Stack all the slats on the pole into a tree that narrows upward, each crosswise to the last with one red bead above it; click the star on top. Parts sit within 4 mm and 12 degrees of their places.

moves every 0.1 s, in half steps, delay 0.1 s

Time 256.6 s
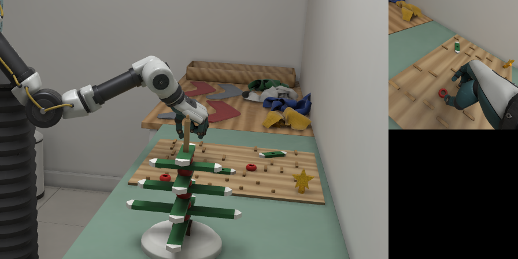C517 R505614621496594534600500510023t515520624i515574625m506543574r490540566l479539560e406594600

R493536516500498500500
R493546516
R494546512
R497538505
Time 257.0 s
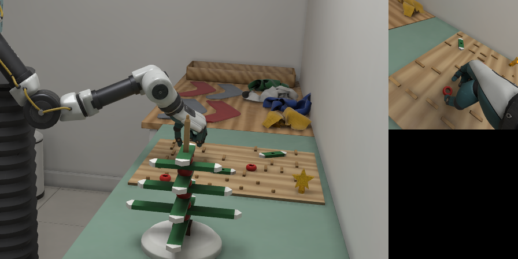C517 R504622624496594534599500511023t515520624i515574625m506543574r490540566l479539560e405595602

R499526502
R499518502
R498508500
hold
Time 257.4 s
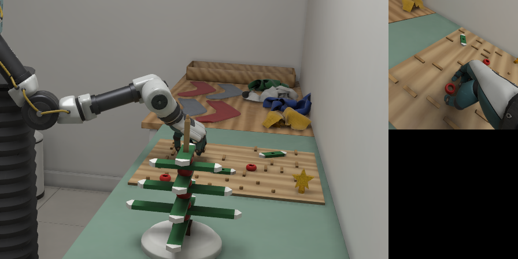C517 R504628624496594534599500511023t515520624i515574625m506543574r490540566l479539560e403596603

R498496500
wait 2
Rt500504500i500496500
hold
Rt500504500i500496500
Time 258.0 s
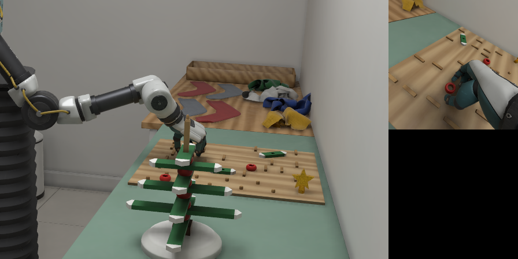C517 R504628624496594534599500511021t515522624i515572625m506543574r490540566l479539560e403596602

Rt500504500i500496500
Ri500496500
Rt500503500i500496500
Rt500504500i500496500
